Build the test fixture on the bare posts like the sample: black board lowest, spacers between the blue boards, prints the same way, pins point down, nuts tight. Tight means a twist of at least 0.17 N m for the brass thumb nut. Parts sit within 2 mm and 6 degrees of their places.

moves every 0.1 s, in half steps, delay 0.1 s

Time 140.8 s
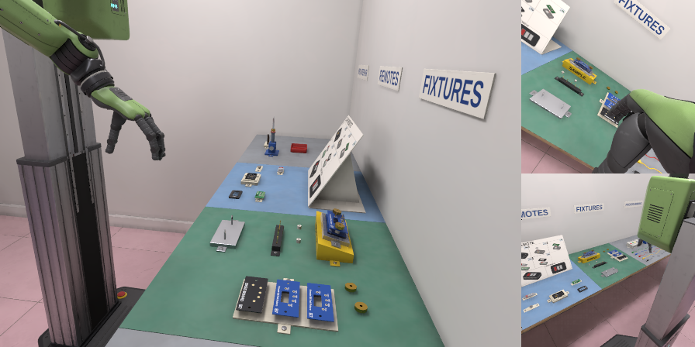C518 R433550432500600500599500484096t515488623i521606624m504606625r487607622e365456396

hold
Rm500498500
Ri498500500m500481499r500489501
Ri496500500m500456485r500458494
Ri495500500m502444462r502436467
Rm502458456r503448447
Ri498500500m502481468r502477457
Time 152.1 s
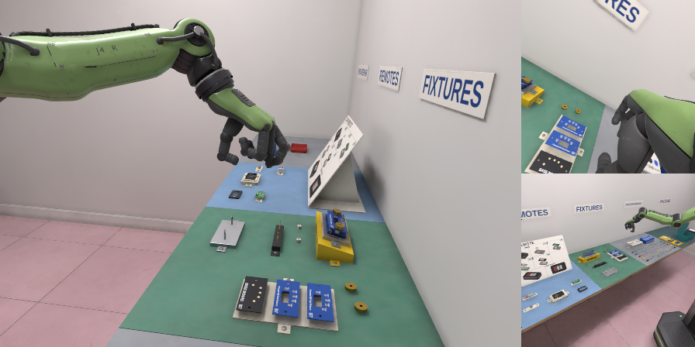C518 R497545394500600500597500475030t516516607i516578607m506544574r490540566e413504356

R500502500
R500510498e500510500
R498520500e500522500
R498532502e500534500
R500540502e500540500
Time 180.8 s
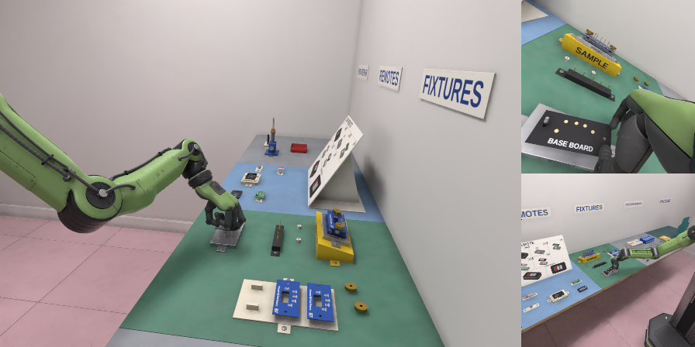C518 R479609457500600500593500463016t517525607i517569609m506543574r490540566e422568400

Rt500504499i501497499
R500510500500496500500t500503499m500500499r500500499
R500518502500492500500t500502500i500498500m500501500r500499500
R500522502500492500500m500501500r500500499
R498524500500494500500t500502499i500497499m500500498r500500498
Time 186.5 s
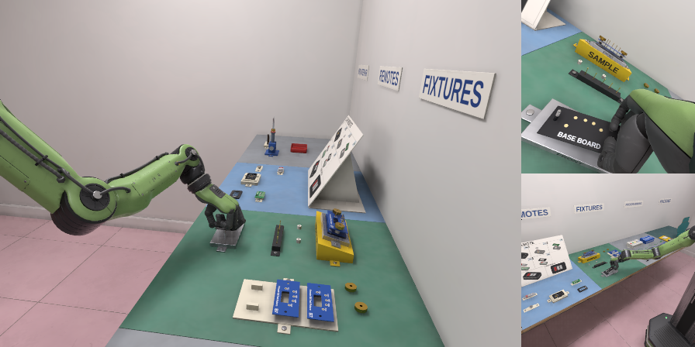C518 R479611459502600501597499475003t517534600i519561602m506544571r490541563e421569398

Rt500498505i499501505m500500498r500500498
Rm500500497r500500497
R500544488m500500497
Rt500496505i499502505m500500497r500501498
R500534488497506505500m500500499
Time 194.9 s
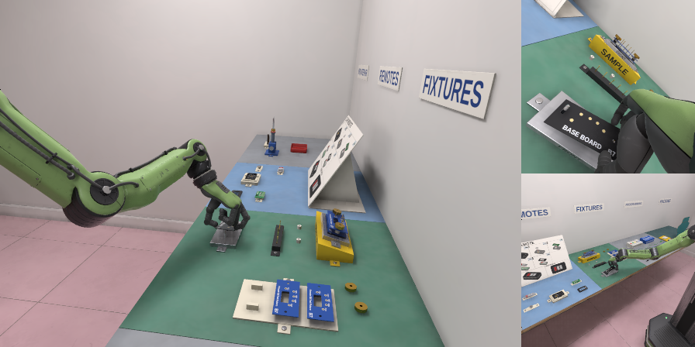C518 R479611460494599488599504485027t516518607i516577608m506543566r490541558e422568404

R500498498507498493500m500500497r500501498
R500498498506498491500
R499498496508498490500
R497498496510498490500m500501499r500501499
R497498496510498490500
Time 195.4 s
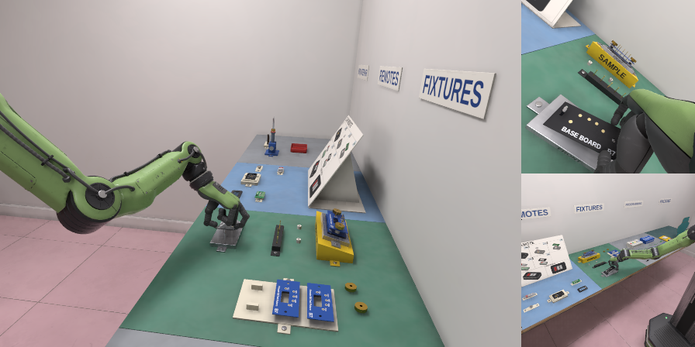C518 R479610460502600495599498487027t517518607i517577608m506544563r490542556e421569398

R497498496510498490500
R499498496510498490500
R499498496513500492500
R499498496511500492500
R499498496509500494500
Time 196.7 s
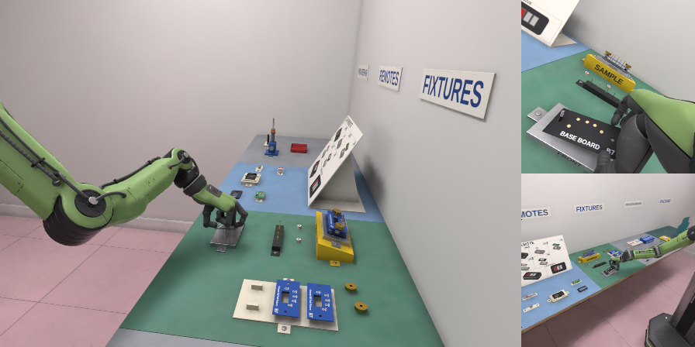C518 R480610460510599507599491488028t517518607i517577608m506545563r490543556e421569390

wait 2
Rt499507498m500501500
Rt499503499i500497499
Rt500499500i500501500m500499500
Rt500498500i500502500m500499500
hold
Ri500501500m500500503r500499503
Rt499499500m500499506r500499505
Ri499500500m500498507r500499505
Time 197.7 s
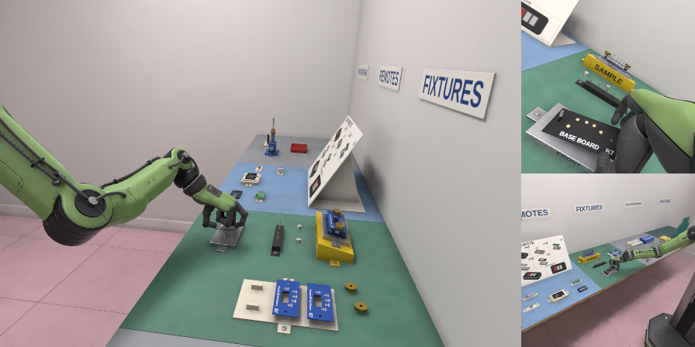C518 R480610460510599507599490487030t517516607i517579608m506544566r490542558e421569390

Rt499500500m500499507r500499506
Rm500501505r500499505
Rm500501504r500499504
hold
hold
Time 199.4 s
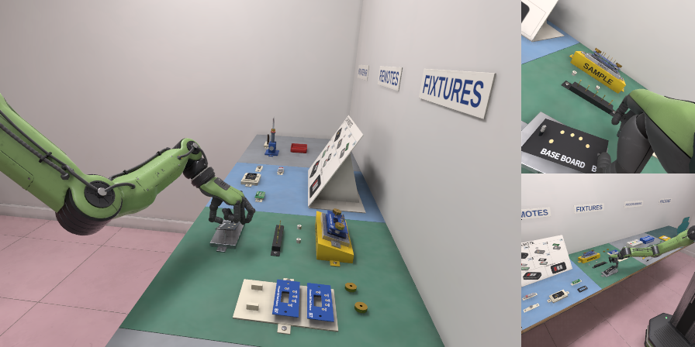C518 R487605456505600494597494477030t516516607i516579608m506543574r490541566e426564399

R545492470484512513500
R534494476490508510500
R518496485495506505500
hold
hold
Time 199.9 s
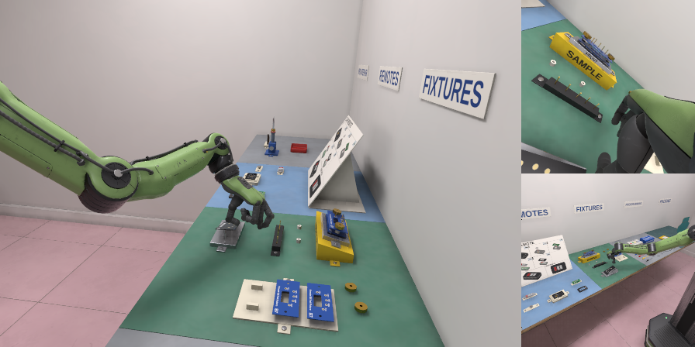C518 R495604450495599484595500469030t516516607i516579608m506543574r490541566e429560405

hold
hold
R500500500
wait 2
B500500505
B500500519
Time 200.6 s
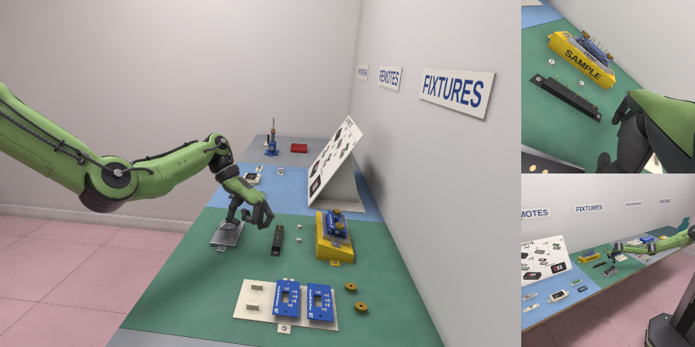C518 R495604450495599484595500470030t516516607i516579608m506543574r490541566e429560405

B500500539
B500500553
R496498503 B500500554
R498498500500498500500 B500500543
B500500524
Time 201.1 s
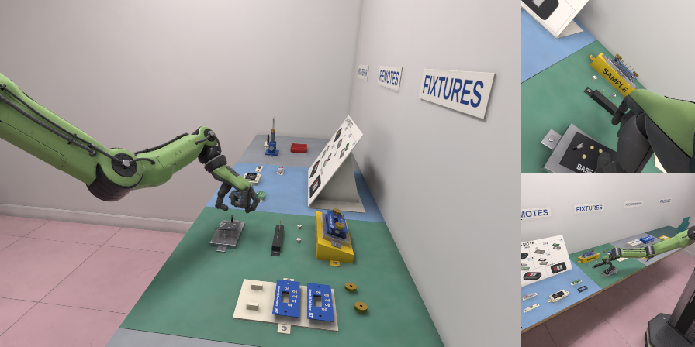C518 R483604477498599483599499485030t516516607i516579608m506543574r490541566e425560422

R501500496500500500500
hold
hold
R500500502
hold
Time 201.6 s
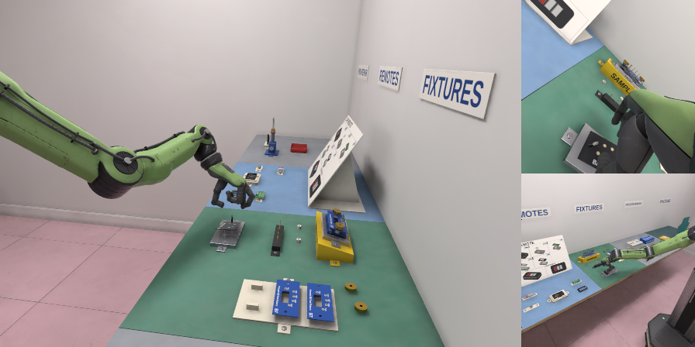C518 R482604479498599483599499487030t516516607i516579608m506543574r490541566e425560423

hold
R500520500504500499500
R498540500508498497500
R498550500510498496500
R498542500510498496500
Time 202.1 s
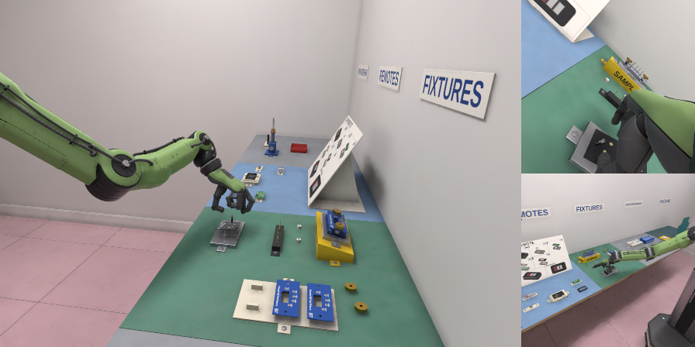C518 R482610479500599487599498487030t516516607i516579608m506543574r490541566e424562421

R498534500
R498524500504500499500
R500512500
R500504500
hold
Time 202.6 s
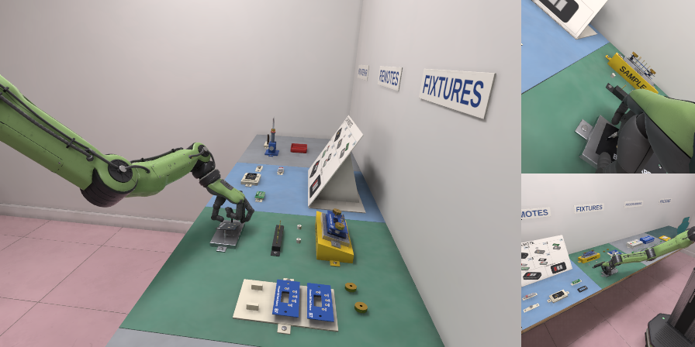C518 R482615479501600490599498487030t516516607i516579608m506543574r490541566e422564420

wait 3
R500500502m500500501
hold
hold
R500504502502500500500
R500506502m500501501
R498506500502498500500
hold
R500504500500500500500
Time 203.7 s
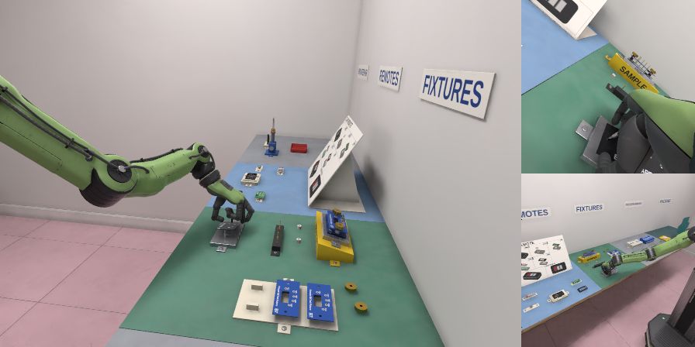C518 R482616479501600492599498488030t516516607i516579608m506544575r490541566e422564420

hold
Rt500502499i500496500m500499500
Rt501504499i501495500
Rt501505500i501495500m500499499
Rt500502500i500498499r500500499
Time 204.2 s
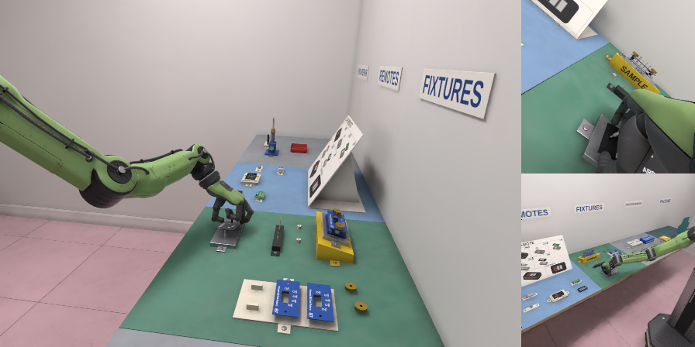C518 R482616479501600492599498487028t516517607i516576608m506544575r490541566e422564420

Rt500504499i500496498m500500497r500500497
hold
Rt500505499i501495499m500500497r500500497
Rm500500497r500500497
hold
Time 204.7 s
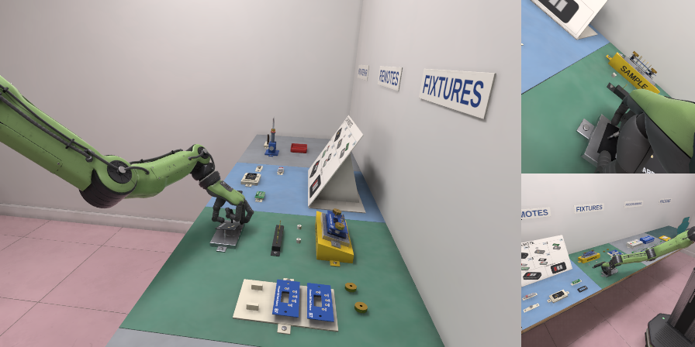C518 R482617479501600492599498487028t516517607i516576608m506544573r490541563e422564420

Rm500500497r500500497
hold
Rm500500497r500501497
hold
R500496502498500500500m500500497
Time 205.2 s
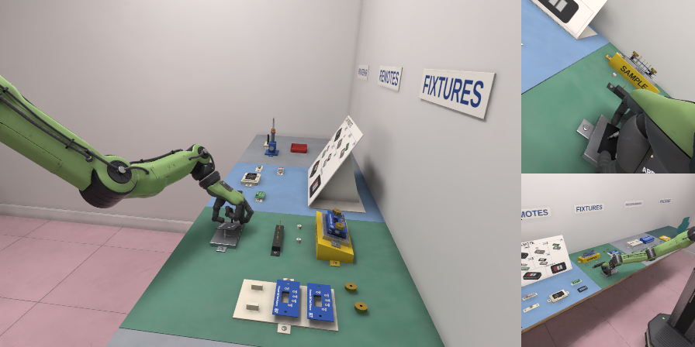C518 R482616479501600492599498487028t516517607i516576608m506545569r490541558e422564420

R500492502
R500488500496500501500m500500497r500501499
R500486500496500503500
R500484500494502503500
R500486500
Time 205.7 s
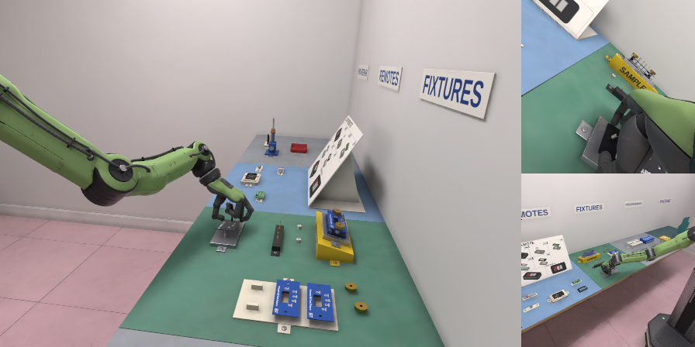C518 R482614480499599489599499487025t516519607i517573607m506545565r490543557e423563422

R502488500496500503500t501505499i500497500m500500499
R502490498496500503500i500498500
R502490500
Rt500502499i500502501m500499506r500499506
hold
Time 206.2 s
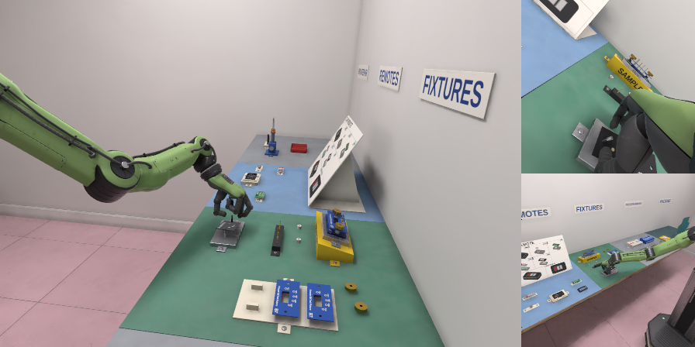C518 R482612480498599487599500487019t517523606i517570607m506545565r490542558e423562423

R500500500t500498500i500503500m500500506
Rt499494501i499507500m500500505r500499505
Rt499494501
hold
hold
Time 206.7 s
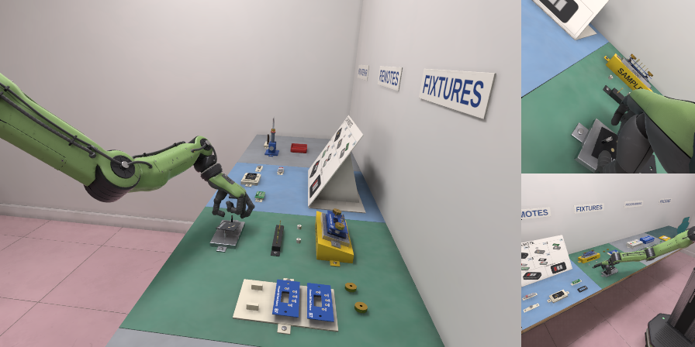C518 R482612480498599487599500487029t516517607i516578608m506544574r490541566e423562423

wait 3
R499504496496500503500
R499510492493500505500
R496514490493500505500
R497516492
R499512494498500502500
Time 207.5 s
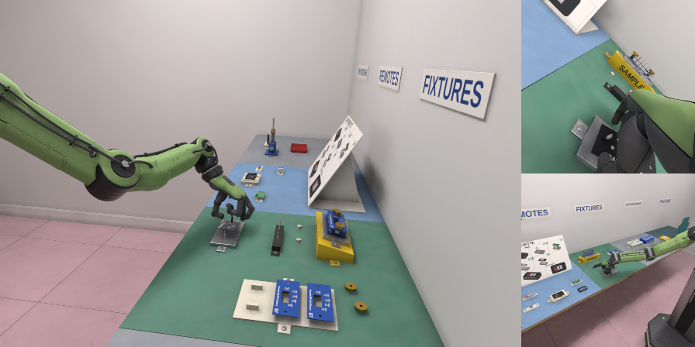C518 R482614478495598483599502487030t516516607i516578608m506544574r490541566e423562424

hold
hold
hold
R500502500
R500506502
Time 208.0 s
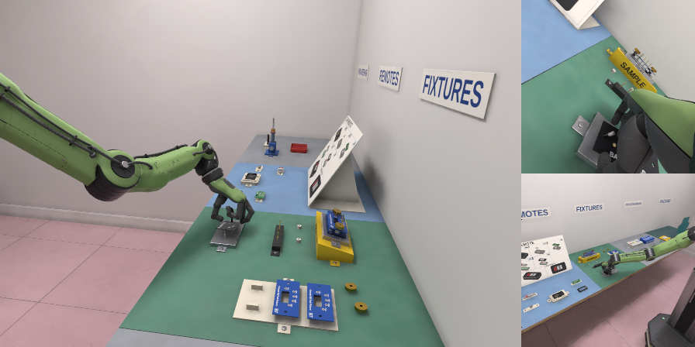C518 R482615478495598483599503487030t516516607i516578608m506544574r490541566e423562424

hold
hold
hold
Rt500502499i500496500
Rt501504499i501495500
Rt501505499i501495500
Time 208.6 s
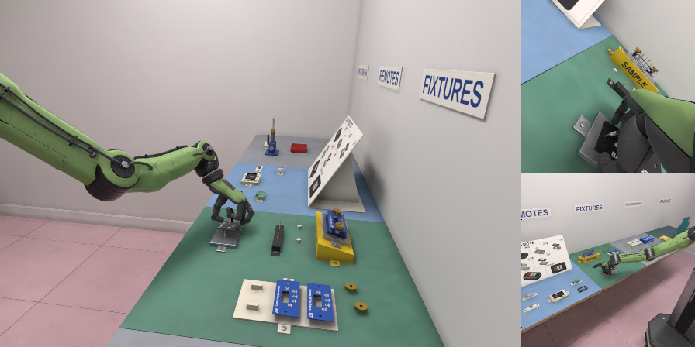C518 R482616478494598483599503487028t516517607i516577608m506544574r490541566e422562424

Rt500502500i500498499r500500499
Rt500505499i501495498m500500498r500500497
Rt500507498i501492497m500500497
Rm500500497r500500497
Rm500500497r500500497
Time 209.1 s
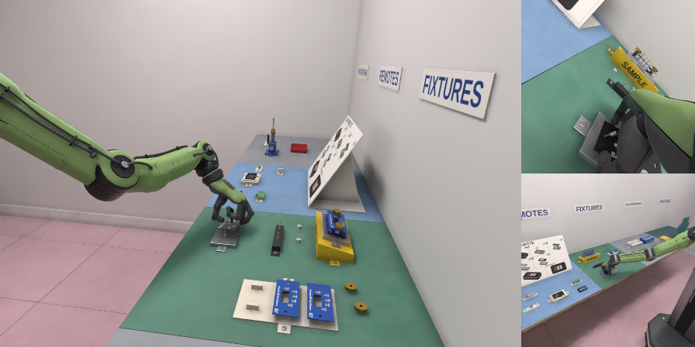C518 R482616478494598483599503487028t516518607i516577608m506544572r490541564e422562424

Rt500507498m500500497r500500497
Rm500500497r500500497
hold
Rm500500497r500501497
R500498500
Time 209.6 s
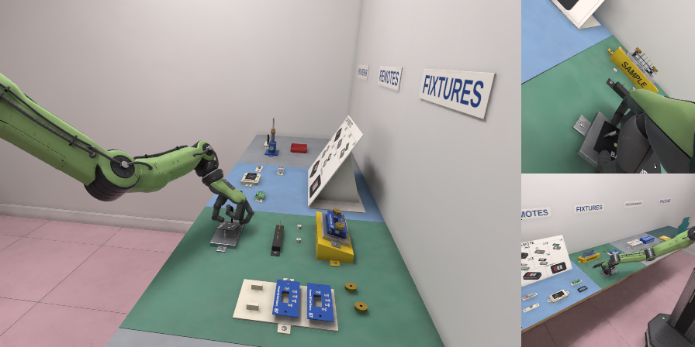C518 R482616478494598483599503487027t517518607i516577608m506544568r490541560e422562424

R500496500500498498500
R500494500m500500497r500501498
R500492500502500498500
R500490500502500498500
R500490500501500496500
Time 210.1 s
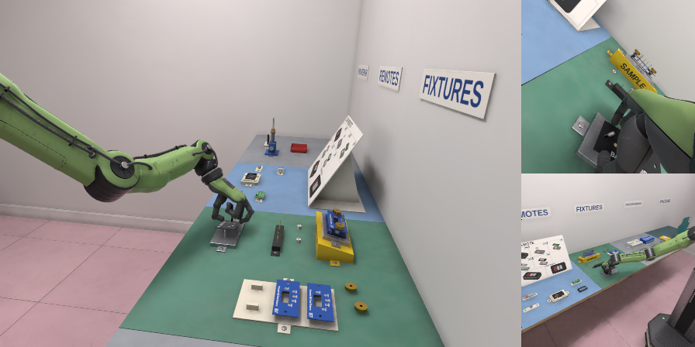C518 R482615478496599483599502487027t517518607i516577608m506544563r490542556e423562423

hold
hold
hold
Rt499506498i501494498m500501499r500501500
Rt499504498i501495498
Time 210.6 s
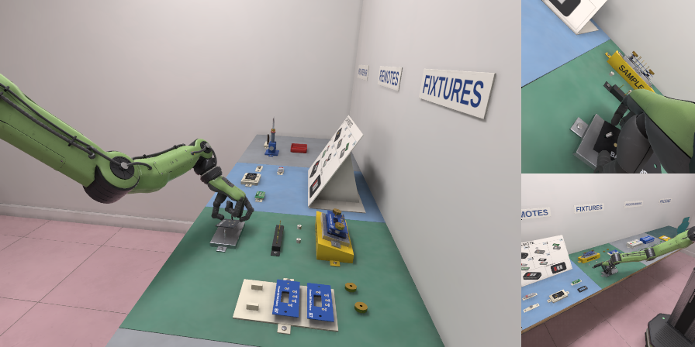C518 R482614478497599484599501488028t517518607i516577608m506544563r490543556e423562422

Ri501496499m500501500
Rt498503499m500500502r500499501
Rt499502499i500497499m500499503r500499502
Rm500499503r500499503
Ri500498499m500499503r500499503
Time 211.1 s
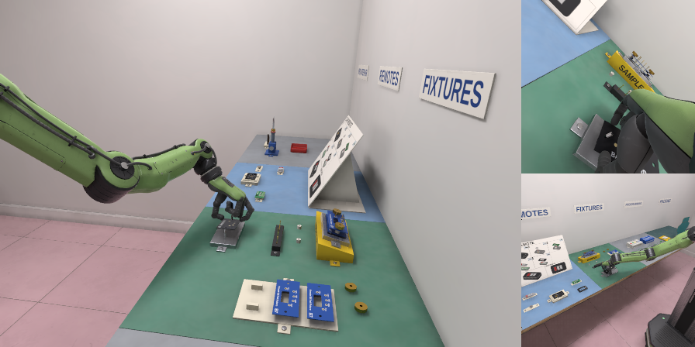C518 R482614478497599484599501488028t516517607i517577608m506544565r490542557e423562422

Rm500500503
R500498500502500498500t499502499r500499502
R500498500505500495500m500500502
R498498498509498492500
R498498498508498490500i500498500r500500501
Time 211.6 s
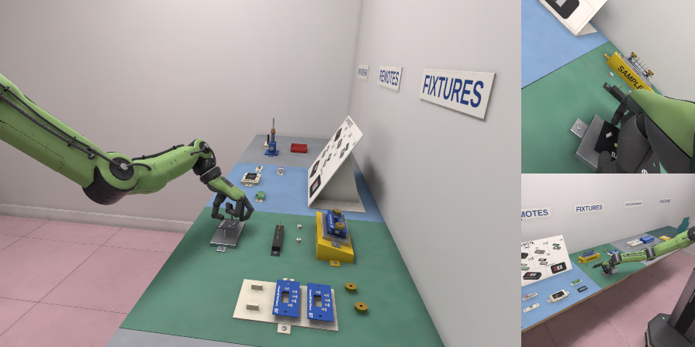C518 R482614478499599486599499488028t516517607i517577608m506544568r490541561e423563421

R498498498509500492500t500501499m500500501
R500498500507500495500
R500498500505500495500r500500501
hold
R500498500
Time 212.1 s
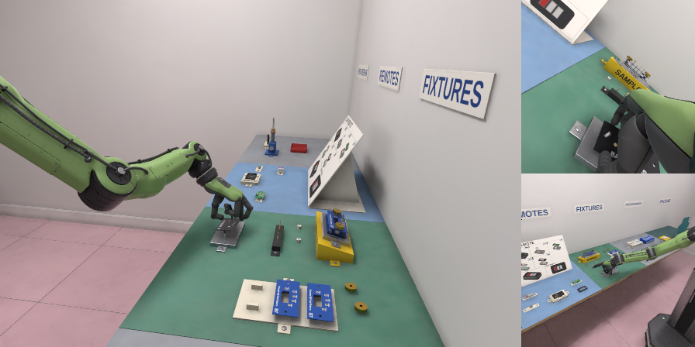C518 R482613478505600493599494488028t516518607i516577608m506544569r490541562e423564416

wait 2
R500498500502500500500
R500498500502500498500
R500496500504500497500
R500496500505500495500
R498496500507500495500
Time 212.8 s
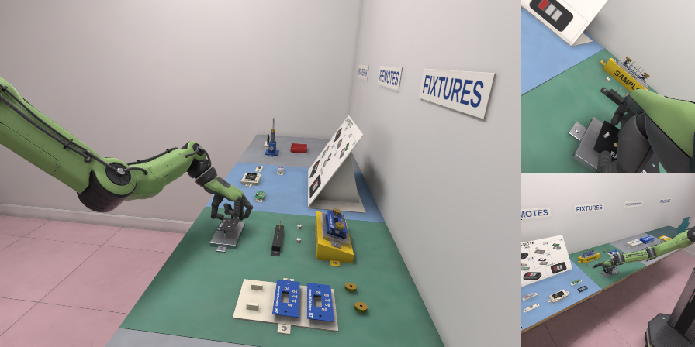C518 R482612478507600494599492488028t516517607i516577608m506544569r490541562e424564414

R498496500507500495500
R498496500506500497500
R500496500504500497500
hold
R500498500502500500500
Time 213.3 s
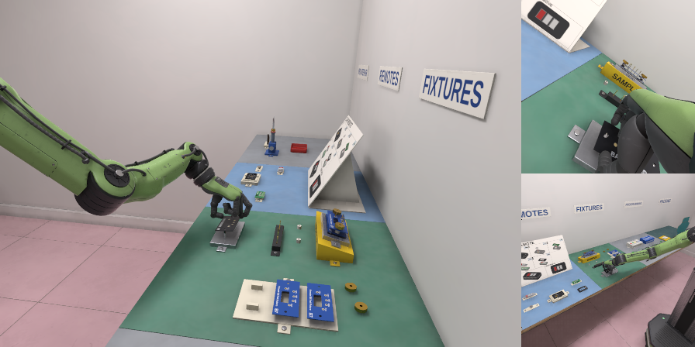C518 R482612478511599499599489487028t516518607i516577608m506544569r490541562e424564412

hold
hold
R500500500502500500500
R498500500504500497500
R498500500506500497500
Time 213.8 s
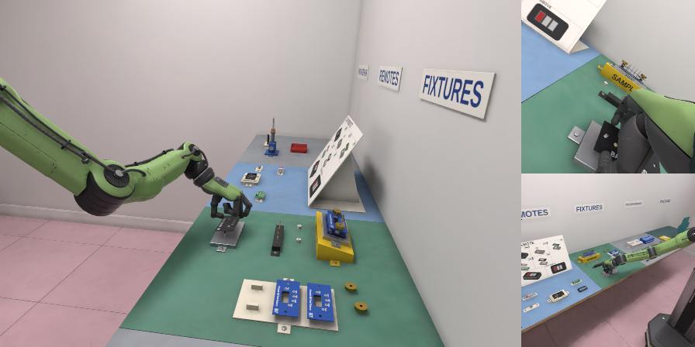C518 R482612478512599501598489487028t516518606i516577608m506544569r490541562e424564411

hold
R500500500504500497500
R500500500506500497500
hold
hold
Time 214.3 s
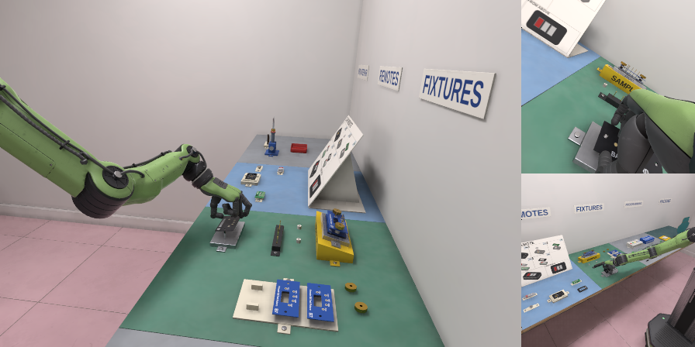C518 R482612478514599505598487486028t516518606i516577608m506544569r490541562e424564409

hold
R498500498502500500500
R498500498502500498500
R500500498504500497500
R500500498
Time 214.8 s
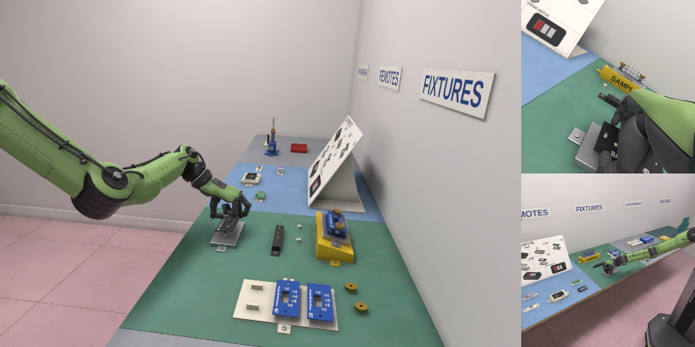C518 R482612478515599507598486486028t516518606i516577608m506544569r490541562e425564407

R500500498502500498500
hold
hold
R500500500498500500500
R500502500496500503500
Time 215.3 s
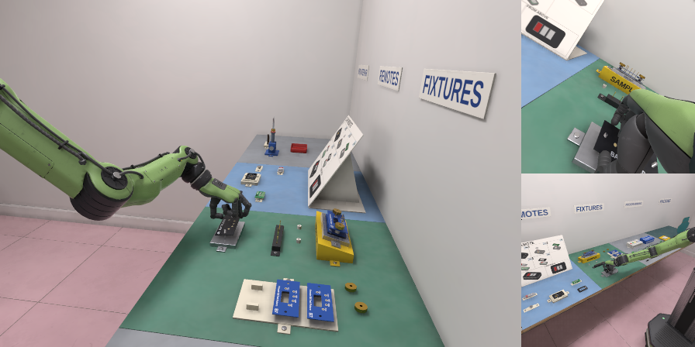C518 R482612478515599507598486486028t516518607i516577608m506544569r490541562e425564407

R498504502496500503500
R500506502496500503500
R500506502496500503500
R500506500
R500504500
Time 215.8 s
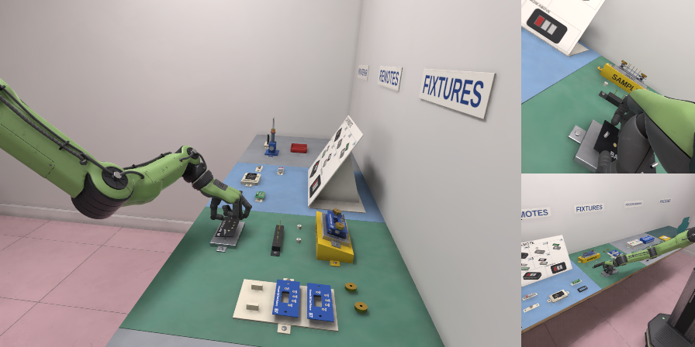C518 R482613478513599504598488487028t516518606i516577608m506544569r490541562e424565409

hold
hold
hold
R500504500496500503500
R500508500494500503500
R500510502495500505500
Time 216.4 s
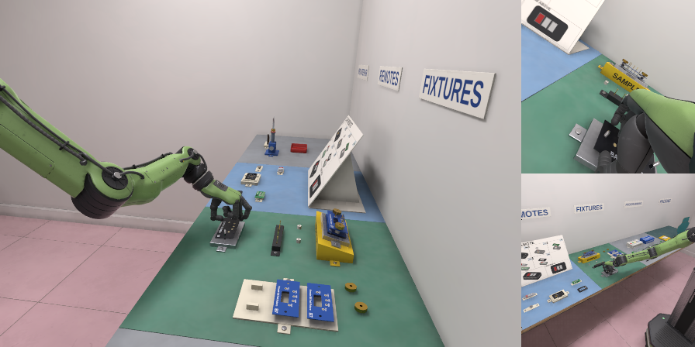C518 R482614478511599502599489487028t516518606i516577608m506544569r490541562e424565410

R500510502495500505500
R500510500495500505500
R500510500494498503500t501501500i500498499
hold
hold
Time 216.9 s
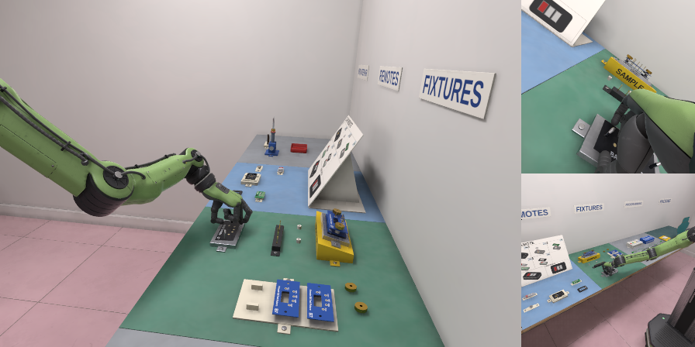C518 R482616478508600498599492488028t516517607i516577608m506544569r490541562e423565413

hold
Rt500501500i500499500
R500500500500502500500t499500500i500500501
Rt500498500i500502500
Ri500502500
Rm500500501r500500501
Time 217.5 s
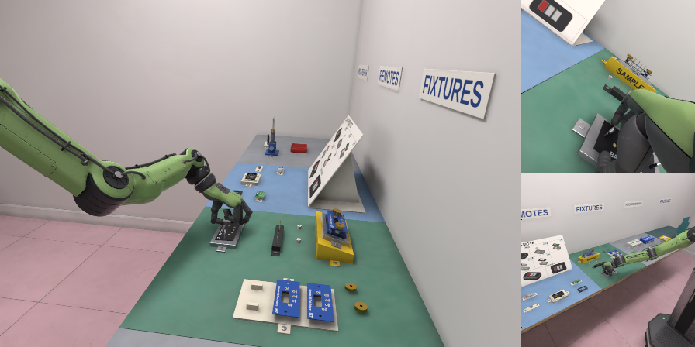C518 R482616478508600498599492488029t516517607i516578608m506544569r490541562e423565413

Rm500500503r500499502
Rt499500500m500500504r500499503
hold
Rr500500502
Rm500500501
hold
R498488500500504500500
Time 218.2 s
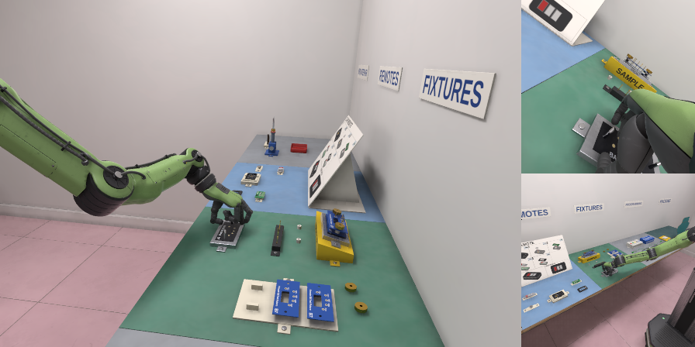C518 R482616478508600498599492487030t516516607i516579608m506544574r490540566e423565413

R498468500500510500500
R498456502500516500500
R498456502500516500500
R498470500500510500500
R500486500500504500500
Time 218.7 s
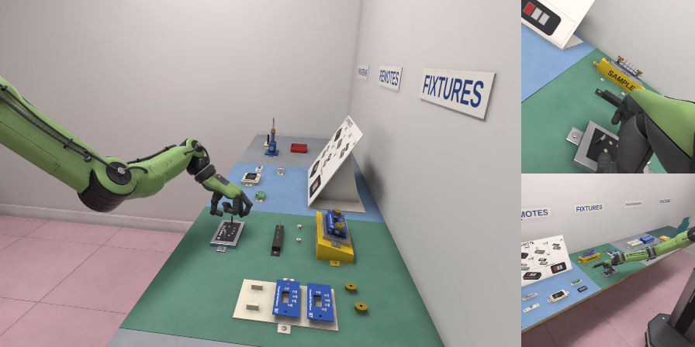C518 R482608478508600498597492478030t516516607i516579608m506544574r490540566e424563415

hold
hold
hold
R498470500498508500500
R498440502498514500500
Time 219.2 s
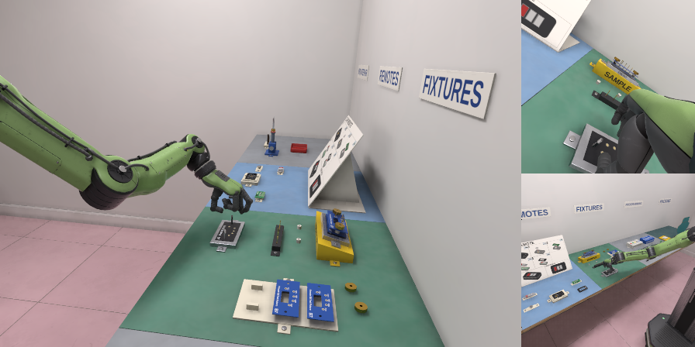C518 R482607478507600497597492476030t516516607i516579608m506544574r490540566e425562416

R495418519500510502500
R490422536501502506500
R485444555502486510500
R482474568500472510500
R481492574500464510500
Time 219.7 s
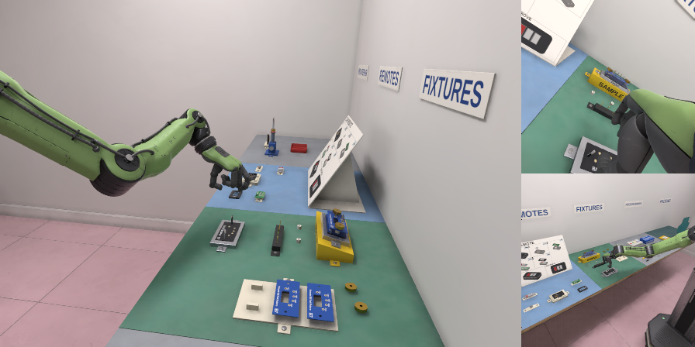C518 R479591486503600498597497477030t516516607i516579608m506544574r490540566e425558426

R481496574501462508500
R481496574503462506500
R479496575503462504500
R479496575502462502500
R480496573502462500500
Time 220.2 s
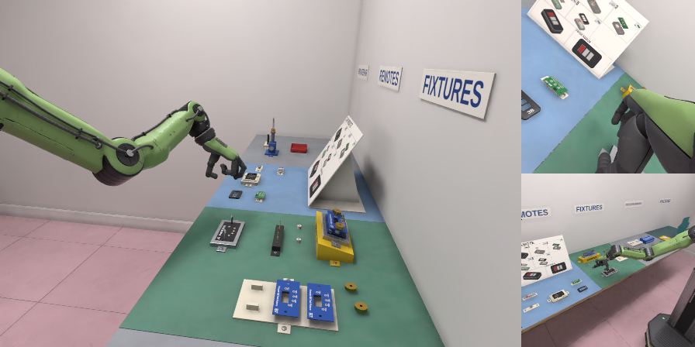C518 R474589505498600498599502510030t516516607i516579608m506544574r490540566e420557438

R482496568502466500500
R482496560502470500500
R486496547502478498500
R489498532504484497500
R495498517502492498500
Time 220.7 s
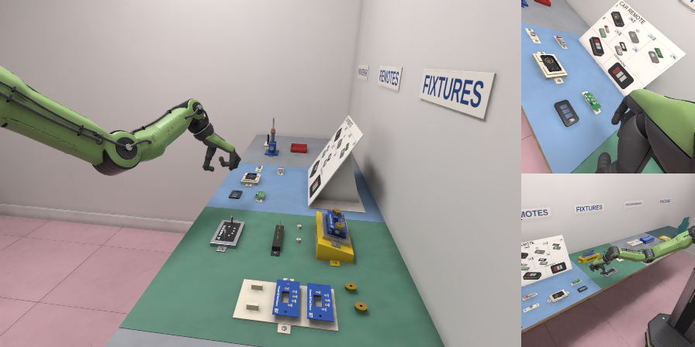C518 R470588520499600499593501536030t516516607i516579608m506544574r490540566e417555445

hold
hold
hold
B499500496
B496500485
B493500469
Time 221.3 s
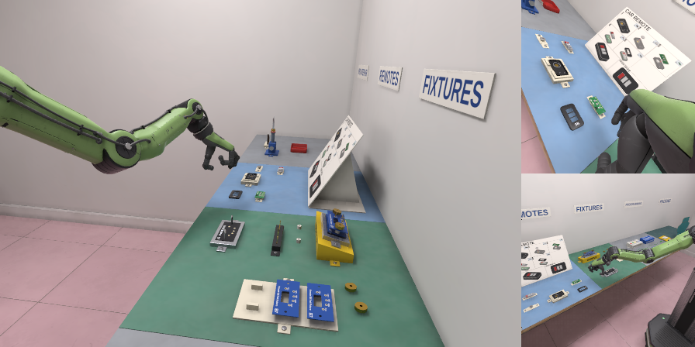C518 R470588521500600499593501537030t516516607i516579608m506544574r490540566e417555444

R503498495 B489500452
B486501439
R502500498 B483501430
R500500498 B482501426
B482501426
